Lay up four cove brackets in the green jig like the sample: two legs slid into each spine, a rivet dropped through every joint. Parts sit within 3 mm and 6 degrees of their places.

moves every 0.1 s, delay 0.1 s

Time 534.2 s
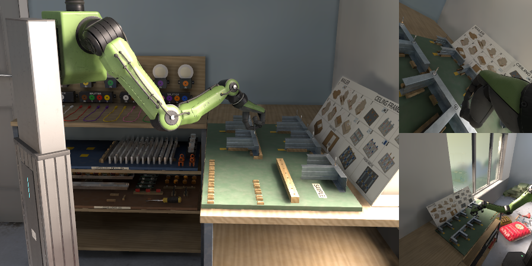C516 R555627669514599498593488535000t518538606i519552607m507544567r490541559e469601619

hold
hold
hold
hold
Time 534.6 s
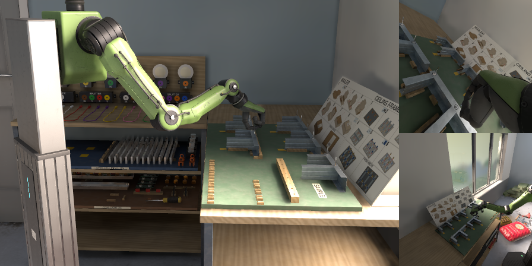C516 R555627669514599498593488535000t518538606i519552607m507544567r490541559e469601619

hold
R500501502499499500500
R499502503499499501500
R499505502499499501500
R499507501
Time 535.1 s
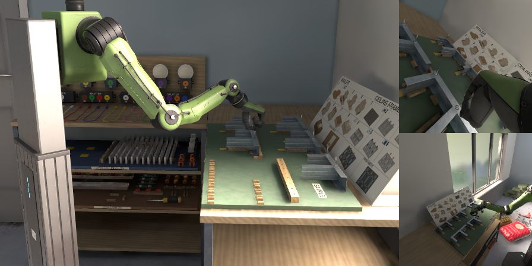C516 R555628670513599497593489536000t518538606i519552607m507544567r490541559e469601620

R500507500
R500506500
hold
hold
